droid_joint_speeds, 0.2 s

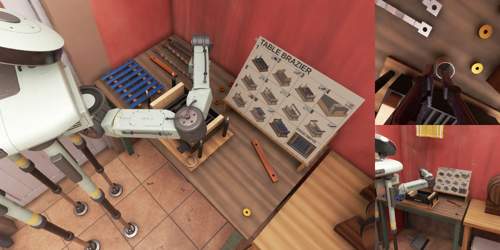R joints 45 101 -84 106 102 -93 17, 702 76 89, 0 0 -100, 71 -71 0, 14. Torso joints 619. Base. Camera 281 -621 1022, 25 48 -84, 89 -46 0

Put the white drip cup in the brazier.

[0.00, -0.03, -0.03, 0.01, -0.04, 0.03, 0.01, 0.88, -0.001, 0.000, 0.000, 0.00]
